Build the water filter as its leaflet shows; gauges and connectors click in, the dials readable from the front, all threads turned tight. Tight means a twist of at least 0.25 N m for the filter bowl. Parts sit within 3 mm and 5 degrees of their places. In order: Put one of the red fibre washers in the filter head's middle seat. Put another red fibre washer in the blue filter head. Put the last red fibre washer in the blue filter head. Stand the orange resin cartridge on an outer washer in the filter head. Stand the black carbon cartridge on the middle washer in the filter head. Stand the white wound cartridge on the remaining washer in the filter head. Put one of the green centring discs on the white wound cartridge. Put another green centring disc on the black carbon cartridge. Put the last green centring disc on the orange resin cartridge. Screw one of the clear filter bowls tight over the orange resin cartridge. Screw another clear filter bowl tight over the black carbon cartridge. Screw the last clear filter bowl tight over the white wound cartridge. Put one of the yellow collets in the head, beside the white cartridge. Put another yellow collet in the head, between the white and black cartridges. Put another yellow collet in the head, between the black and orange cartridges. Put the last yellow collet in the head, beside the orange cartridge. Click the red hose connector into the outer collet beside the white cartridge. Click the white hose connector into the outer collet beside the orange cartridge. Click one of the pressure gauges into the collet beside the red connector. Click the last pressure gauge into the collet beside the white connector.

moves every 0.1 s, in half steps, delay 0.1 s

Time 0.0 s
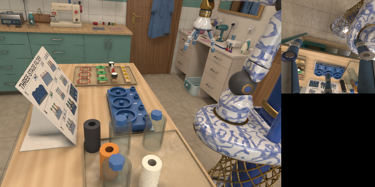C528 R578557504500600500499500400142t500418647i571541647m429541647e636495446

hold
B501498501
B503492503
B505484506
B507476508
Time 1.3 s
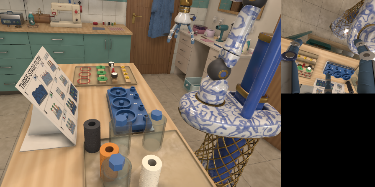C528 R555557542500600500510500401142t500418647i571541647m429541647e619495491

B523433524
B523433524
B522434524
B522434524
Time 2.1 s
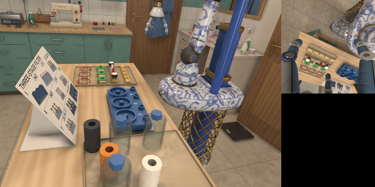C528 R522557584500600500523500403142t500418647i571541647m429541647e592495542

B513459515
B511466513
B509474509
B506481507
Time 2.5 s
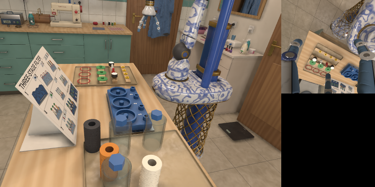C528 R512557595500600500527500404142t500418647i571541647m429541647e584495556

B504489504
hold
hold
hold
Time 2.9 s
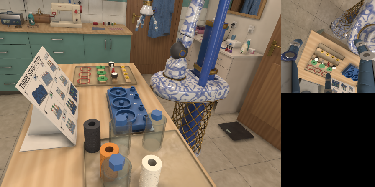C528 R510557597500600500528500404142t500418647i571541647m429541647e582495558

hold
hold
hold
R484510491500508500500t500505500i496498500m504498500
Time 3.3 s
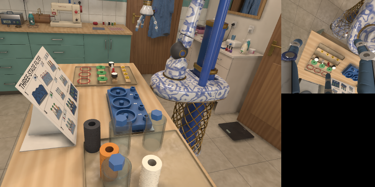C528 R510557597500600500528500404142t500418647i571541647m429541647e582495558

R464522479500516500500t500510500i491495500m509495500
R436538466500522500500t500511500i490494500m510494500
R420548457500524500500t500510500i491495500m509495500
R410554451500526500500t500507500i491495500m509495500
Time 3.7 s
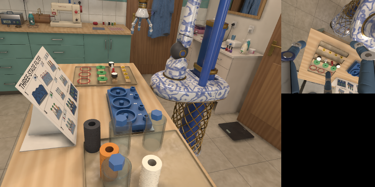C528 R498564590501600500513500401123t500430647i560535647m440535647e571493555

R406556448501528502500t500506500i491495500m509495500
R404558447499532503500t500505500i491495500m509495500
R404558447499534503500t500506500i491495500m509495500
R405558446499534503500t500507500i497498500m503498500
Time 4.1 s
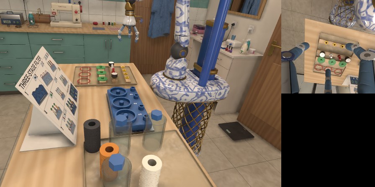C528 R478577579501600500490500400102t500438647i549529647m451529647e550494548

R405556446502532504500t500508500i497498500m503498500
R404558447502534504500t500505500i500500499m500500499
R405558446499534503500t500505500i487492499m513492499
R406556448499534503500t500498500i499499500m501499500
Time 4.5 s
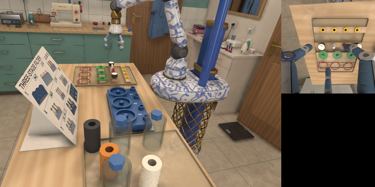C528 R458589568501600500466501406090t500445647i545526646m455526646e530501541

R406556448499534503500t500502499i499500500m500499500
R404558447499534503500i504502500m496502500e417562463
R404558447499532503500t500503500e419568464
R405556446500528504500
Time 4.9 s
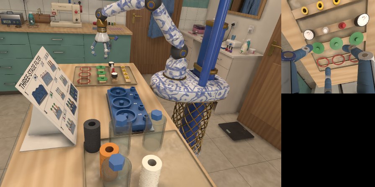C528 R438602557502600500444501417088t500447646i545526647m455525647e511514533

R406556448500526504500
R410558451499524503500
R420556457499520503500
R444550471499514503500
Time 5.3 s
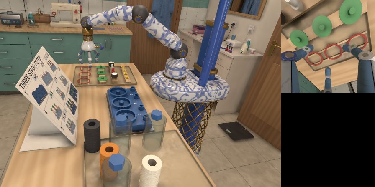C528 R419614547502600500430501428087t500448647i545525647m455526647e496532531

R471538484499508503500
R487522493
hold
R500500500499500503500
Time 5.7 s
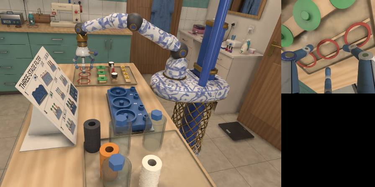C528 R415620545501600500428501431087t500448647i545525647m455526647e493538531

hold
hold
hold
hold
R499520503
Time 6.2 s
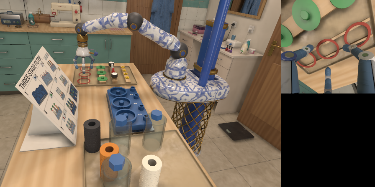C528 R415620545500600500428500431087t500448647i545525647m455526647e493537531

R500540504
R502546504
R501536502
R500522500
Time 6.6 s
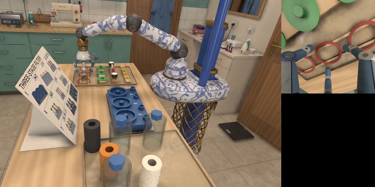C528 R415628545500600500428500431087t500448647i545525647m455526647e491540531

hold
Ri500501500m500501500
hold
Rt500502500i497499500m503499500
Rt500505500i495498500m505498500
hold
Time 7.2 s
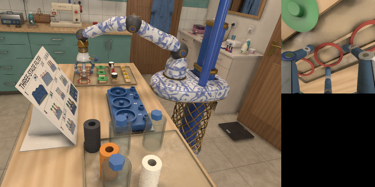C528 R415629545500600500428500431085t500450647i544525646m456525646e491540531

Rt500505499i495498500m505498500
Rt500505499i495498500m504497500
Rt500504500m504498500
Rt500501500i497498500m502498500
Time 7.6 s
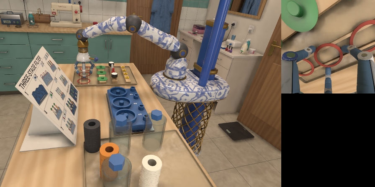C528 R415629545500600500428500431077t500455646i541524646m460523646e491540531

Rt500502500i495497500m504497500
Rt500503500m505497500
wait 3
R500500500
R500492500
R502482499
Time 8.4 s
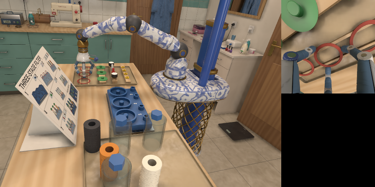C528 R415629545500600500428500431076t500455647i541524646m461523647e491540531

R502470499
R504464498e508488493
R512454484
R528448462
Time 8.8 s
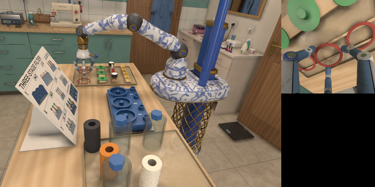C528 R416621544500600500428500431076t500455647i541523647m461523647e494536529

R550460432
R568480411
R577488397
R577488397e565458447
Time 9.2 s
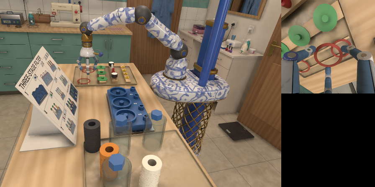C528 R429615526499600500428499431076t500455647i541523647m461523647e506524519

R575488398e564464450
R577488395e565466456
R577486397e562470464
R576488400t500504499i496496499m504499499e560476468
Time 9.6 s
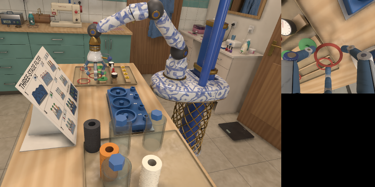C528 R445613504499600500428499431076t500455647i541523647m461523647e520516509

R575488398e558482469
R577490397
R577490397
R577490397
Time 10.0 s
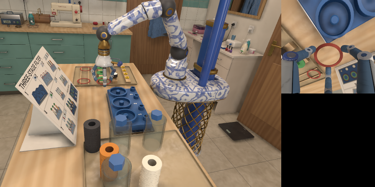C528 R462610481499600500428500431075t500455646i541523646m461523646e533513503

R575490398
R575490398e546502471
R573492404t500503500i495498500m503497500e543506470
R566496412e535508472
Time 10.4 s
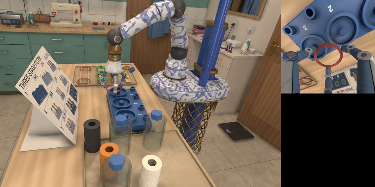C528 R478608460500600500428500431075t500455646i541523646m461523646e543513497

R547510436
R527520461
R512518484
hold
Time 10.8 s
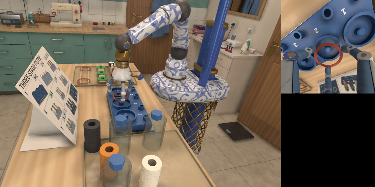C528 R485611450500600500428500431076t500455647i541523646m460523646e546515493

hold
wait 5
R498498501
hold
hold
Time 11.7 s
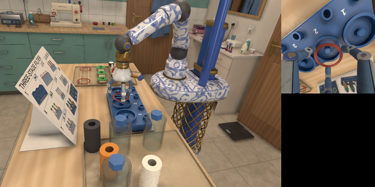C528 R485611450500600500428500431076t500455647i541523646m460523646e546515493

hold
R504508503
R506518503
R505522502
R503520501i496496500m504499500
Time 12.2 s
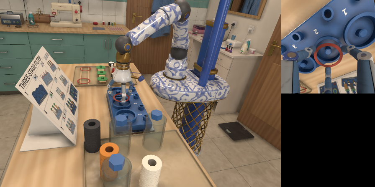C528 R486614451500600500428500431076t500455647i540523646m460523646e546515493

R500512500
hold
hold
Rt500503500i497498500m503498500
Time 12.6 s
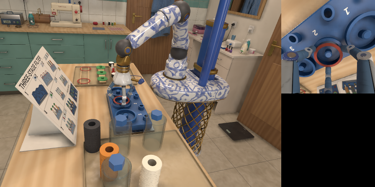C528 R486616451500600500428500431077t500454647i542523647m460523647e545516492

Rt500501500i499499500m501499500
Rt500499500i501500500m499500500
Rt500498500i501501500m499501500
Rt500498500i502501500m498501500
Rt500497500i502501500m497502500
Rt500495500i504502500m495503500
Ri502502500m496502500
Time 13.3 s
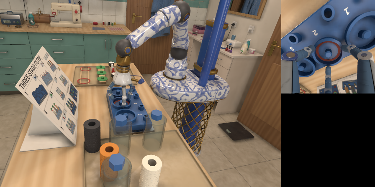C528 R486616451500600500428500431083t500451647i544524647m457525647e545516492

hold
hold
R501498502
R498480505
R491464514
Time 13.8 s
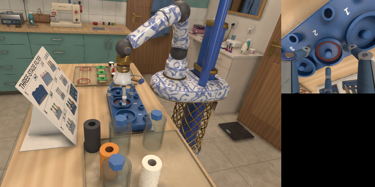C528 R486614451500600500428500431087t500448647i545526647m455526647e545515493

R471468543
R449486575
R436498596500498500500
R433504607e465494528
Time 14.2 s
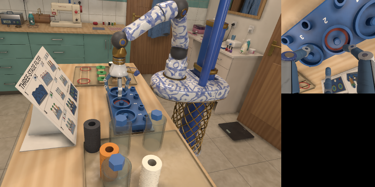C528 R476610465500600500428500430087t500448647i545526647m455526647e541511500

R431506608
R431506608500498500500
R429506609
R430506610
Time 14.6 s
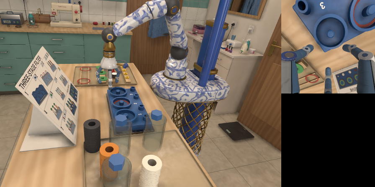C528 R461612488500600499429500429087t500448647i545526647m455526647e532511506

R431506608503498501500
R429506609e448518526
R431506608501498502500e444522528
R429506609e441524534
